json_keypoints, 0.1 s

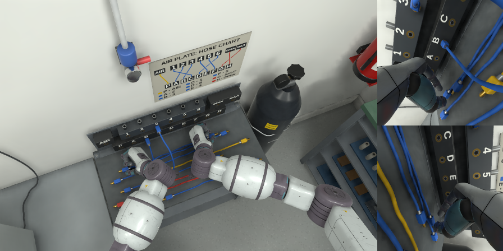R 775 -149 801, 20 -68 -71, 97 23 5, 7, tips 22 39 153, 24 78 154, 9 54 93. L 761 229 801, 4 59 -81, -100 1 -5, 6, tips 22 -39 153, 23 -77 155, 9 -54 93. Base. Camera 347 153 2059, 36 -17 -92, -37 -93 2
{"right": {"points": [751.5, -67.9, 885.9, 761.9, -152.4, 800.3, 788.0, -146.3, 801.7], "thumb": [21.9, 38.6, 153.5], "index": [23.9, 77.7, 154.4], "middle": [8.9, 54.1, 92.9]}, "left": {"points": [755.5, 159.0, 898.2, 747.8, 229.6, 800.6, 773.8, 229.4, 801.9], "thumb": [21.8, -39.1, 153.2], "index": [23.5, -77.1, 154.7], "middle": [8.8, -54.1, 93.1]}, "base": [0.0, 0.0, 0.000]}

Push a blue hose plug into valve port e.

{"right": {"points": [751.2, -67.9, 885.4, 761.7, -152.3, 799.7, 787.6, -146.3, 801.1], "thumb": [21.8, 38.8, 153.0], "index": [23.8, 77.0, 154.5], "middle": [8.9, 54.2, 92.6]}, "left": {"points": [760.3, 159.2, 898.8, 753.4, 229.5, 800.9, 779.6, 229.2, 802.3], "thumb": [21.6, -39.4, 153.3], "index": [23.7, -76.8, 154.8], "middle": [8.8, -54.1, 93.2]}, "base": [0.1, 0.1, 0.000]}
